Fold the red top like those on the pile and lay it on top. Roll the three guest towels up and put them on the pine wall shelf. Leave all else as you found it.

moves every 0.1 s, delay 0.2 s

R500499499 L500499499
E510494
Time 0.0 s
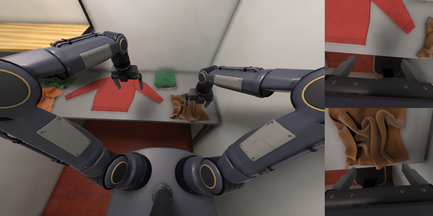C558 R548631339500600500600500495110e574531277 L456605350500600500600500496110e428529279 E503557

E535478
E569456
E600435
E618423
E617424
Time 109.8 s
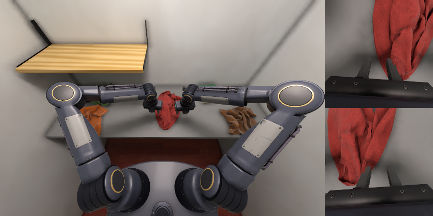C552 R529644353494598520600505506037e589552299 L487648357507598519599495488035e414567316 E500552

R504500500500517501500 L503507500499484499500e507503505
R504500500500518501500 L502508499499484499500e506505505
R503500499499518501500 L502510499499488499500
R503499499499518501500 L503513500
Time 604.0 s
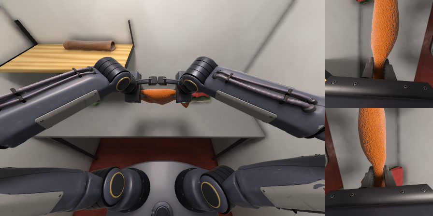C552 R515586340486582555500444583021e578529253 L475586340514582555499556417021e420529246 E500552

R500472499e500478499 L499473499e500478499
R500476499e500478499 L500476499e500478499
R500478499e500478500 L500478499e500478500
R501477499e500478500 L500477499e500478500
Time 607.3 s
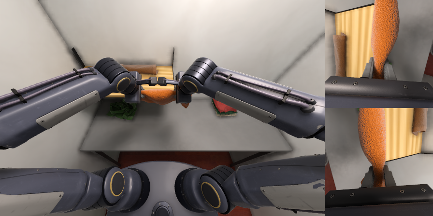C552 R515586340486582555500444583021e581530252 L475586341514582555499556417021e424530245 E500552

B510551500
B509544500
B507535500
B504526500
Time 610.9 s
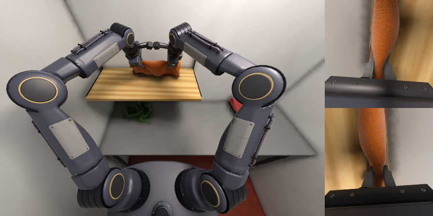C552 R508585398486583554500446584020e558541300 L469585398514583553500554416020e423544298 E500552

R500516491498500500500 L500515491498500500500
R500513485498500500500 L500513485498500500500
R500512480498500500500 L500513480498500500500e492498492
R501512477498500500500 L500513477497500500500
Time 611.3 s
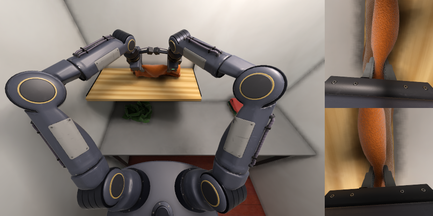C552 R508592394486585551500448586020e560540299 L469592394514585551500552415020e421544296 E500552

R501513477497500500500 L500512478497500500500
R500513479497500500500 L500512479497500500500
R500512481497500500500 L500512480497500500500
R500511482497500500500 L500512481497500500500
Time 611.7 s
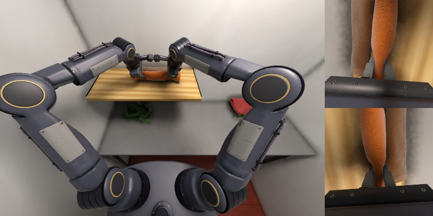C552 R508597386486587548500451587020e562538295 L469597386514587548500548413020e418542292 E500552

R501510485496500500500 L501510485497500500500
R501509489495500500500 L500508490495500500500
R500507494492500500500 L500507495492500500500
R500506498489500500500 L500506498489500500500
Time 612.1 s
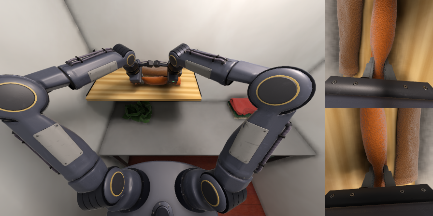C552 R508601381486589544500455589020e563537293 L469601381514589544500545411020e417541290 E500552

R500506502486500500500 L500506502486500500500
R501506504484500500500 L500505504484500500500
R501505504488500500500 L500505504488500501500
hold
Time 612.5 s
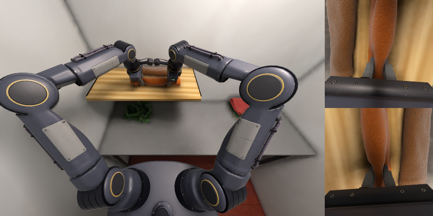C552 R508602382486595528500471596020e561542301 L469602382515595528500529404020e419545299 E500552

L499503499
hold
hold
R501502500 L499502500
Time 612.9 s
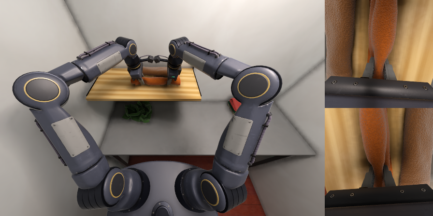C552 R508602382486596524500475597020e560543303 L469602382514596524500525403020e420547301 E500552

R501500501 L499500501
R500500503 L499500503
R500501504 L499500504500500500500
R501502506 L499501506
R501501507501500500500 L499501507501500500500
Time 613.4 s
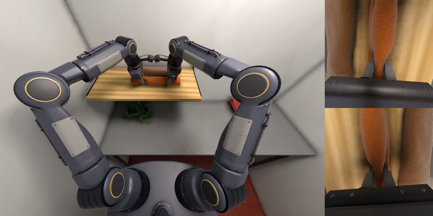C552 R508602383486596524500476597020e559543304 L469602383514596524500524403020e421547302 E500552

R501501509 L500501510
R501502510502501500500 L500501511502500501500
R501502512 L500501513
R501501512502500499500 L500501514502500500500
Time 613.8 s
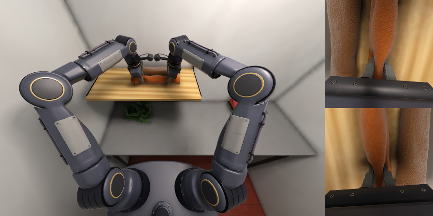C552 R508602386486596525500475597020e558545305 L469602386515596524500525403020e422549304 E500552

R501501514502500499500 L500501516502500500500
R501502516503500500500 L500501518503500500500
R501502518503500500500 L500501519503500501500
R501501519503500500500 L499501521503499501500
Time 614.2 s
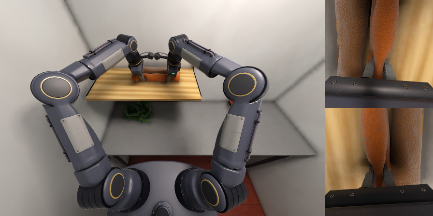C552 R508602391486595527500473596020e557547308 L469602392515595527500527404020e424551308 E500552

R501501514 L500501515
R501502507 L500501507502500500500
hold
hold
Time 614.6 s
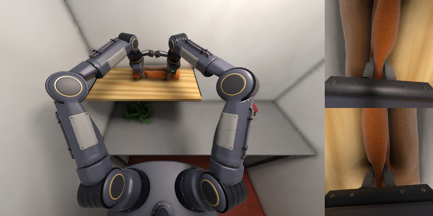C552 R508602397486594530500470595020e555550311 L469602399514594530500530405020e427554311 E500552

R501501498501500499512 L500501499500500500512
R501500497501500500527 L500501497500500500527
R501500495 L499500495
R501499494501501500540 L500499494501500501540
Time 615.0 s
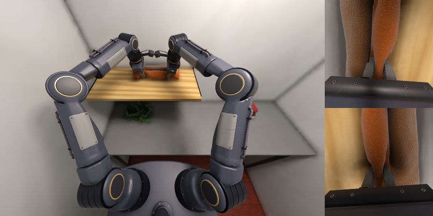C552 R508602397486594531499469595020e555549310 L469602399515594530500531405020e426553310 E500552

R501498494501501499537 L500497494502500501540
R500496494501500500525 L500495494502500500529
R500493494502500500500 L500492494502500500500
R500489494503500500500 L501489494502500500503
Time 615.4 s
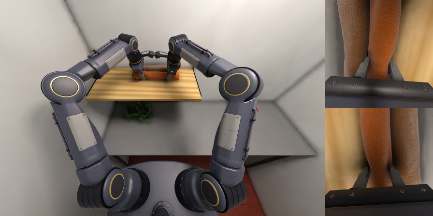C552 R508601395486594532500468595064e556547308 L469601397514594532500533405063e425551308 E500552

R500485494504500500500 L501485494504500500500
R501483493504500500500 L501483494505500500500
R501482492504500500500 L500482493505500500500
R500482492505500500503 L500482491505500500500
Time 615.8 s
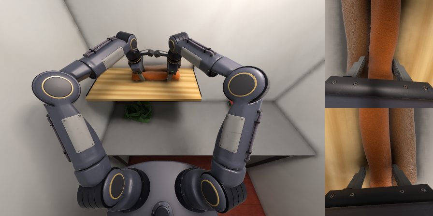C552 R508597393486592536500464593064e557544304 L469597395514592536500536407066e424548304 E500552

R500483491506500500500 L500482490506500500500
R500482489507500500500 L500482489506500500500e493492486
R501480487507500500500 L500481487507500500500
R500481487507500500500 L500482487507500500500
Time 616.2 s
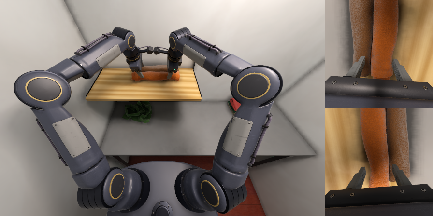C552 R508590390486589543500457590067e559540298 L469590392514589543500543410066e422544297 E500552

R500488491 L501488491
L501495496
R501500500500500500500 L501499500500500500500
L500500500
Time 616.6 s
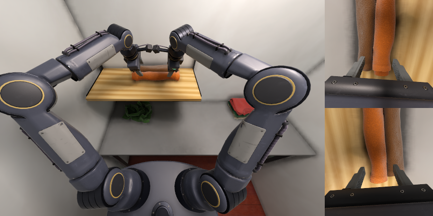C552 R508584387486586549500450587067e561537294 L469584388514586549500550413066e420541293 E500552

B499500500
R500499498 B490500500
B475500500
B461500499
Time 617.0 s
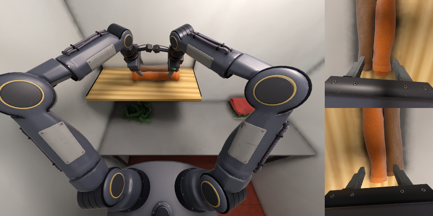C552 R508584386486586549500450587067e561537292 L469584388514586549500550413066e420541291 E500552

B455500499
B459500499
B472500500
hold
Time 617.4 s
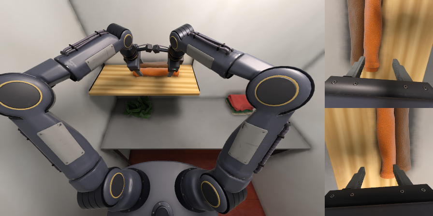C552 R508583386486586550500450586067e561537291 L469583388514586550500550414066e420541291 E500552

hold
hold
hold
hold
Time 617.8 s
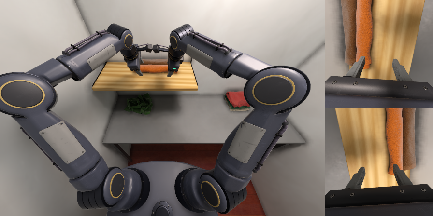C552 R508585387486586549500450587067e561537293 L469585388514586549500550413066e420541292 E500552

hold
hold
hold
R502499486500503502494 L499497492501499500496
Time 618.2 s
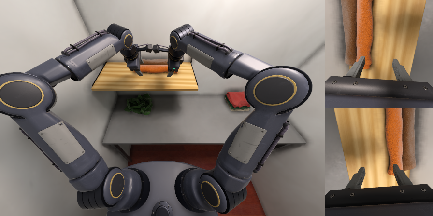C552 R508584387486586550500450587067e561537293 L469584388514586549500550413066e420541293 E500552

R504499473499505503500 L498495485501498499500
R505498464499506504500 L498493480502498499500
R505499464499507504500 L498494480502498498500
R505501458498510506494 L497493476502497498496
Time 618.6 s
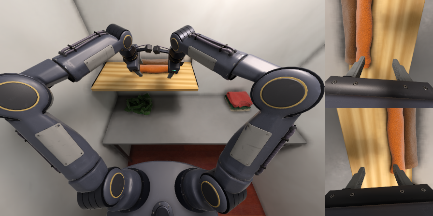C552 R509584379486586550507451587061e564534286 L468583384514585551502551414062e419539287 E500552

R505502451498512507489 L495491471502496497492
R504501456498514508500 L496490469502495497500
R503502468497515508500 L496490471503494497496
R501504485497514508500 L496491477503494496500
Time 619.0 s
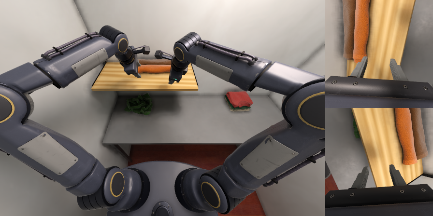C552 R511585361486585550525454585050e570530272 L466580373514583554509554416054e417534275 E500552

R499506495497514508497 L495491481503494496500
R497508499497515508500 L496490485503494496500
R496510499497516508500 L497490486503494495496
R494514498498516508500 L497490487502494495500
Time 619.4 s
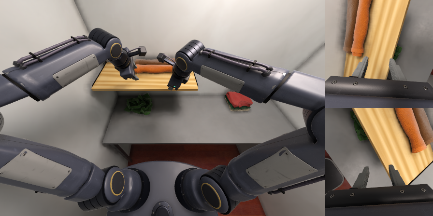C552 R511587358486586550545461580047e570530270 L465577366513580559517556419050e418531263 E500552

R493517499499516508497 L497490488502494495500
R491519499499516508500 L497490489503493495500
R490521499498517508500 L497491489503493494497
R489524499498517508500 L497491490503493493500
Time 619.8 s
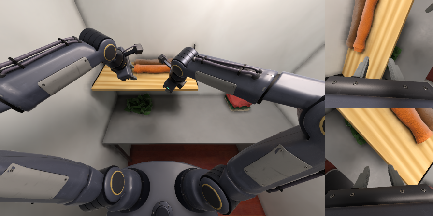C552 R508593358488586550566469568044e568529272 L464573362514577563529558423046e419530255 E500552

R487526499499517508496 L497491491503493493500
R486530499500517508500 L497490491503492493500
R484531499500517508500 L497490491503492493496
R483533499500518508500 L498490492503492493500
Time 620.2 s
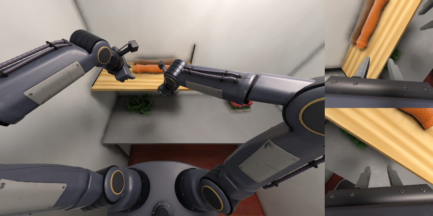C552 R503603358491586551584479551040e562530277 L462569358514572568542557430043e421530247 E500552

R481535500500518508497 L498491493503493492500
R479538500500519508500 L498491493502492492500
R479538499500518508500 L498491494502492492497
R481533499500516507500 L499492495502493493500
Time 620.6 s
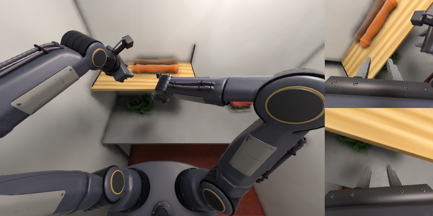C552 R495620358495585553596490525037e551531284 L461565355514568572557554438039e422530241 E500552

R486526499501512506500 L499494497502495494500
R488522500501510505500 L499495497502496495500
R488522499501510504497 L500495497502496495500
R486522500501510504500 L500495498502496495500
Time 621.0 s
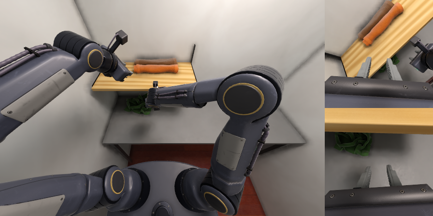C552 R489631358498584554600497508037e538534288 L461563354513565575566550444036e424530237 E500552

R486522500501509504500 L500495498501496495497
R486523500501510505500 L500495498501496495497
R488522499501509504500 L501495498501496495500
R492513499501506503500 L501496498
